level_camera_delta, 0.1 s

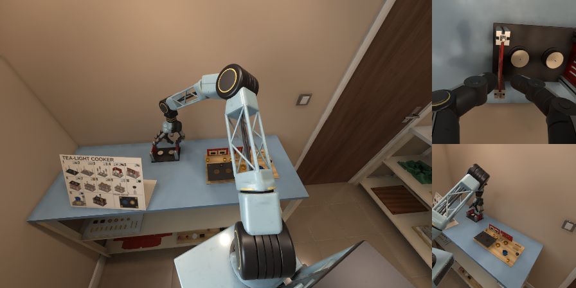R -276 749 786, -7 100 0, -99 -7 -10, 16, tips 0 -21 176, 30 122 160, 0 19 178, -30 122 160. Base. Camera 1759, 0 70 71, 100 0 0

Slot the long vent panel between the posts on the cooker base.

R501500500500500500499t500500500i500502497m500501500r500503498 B500500500
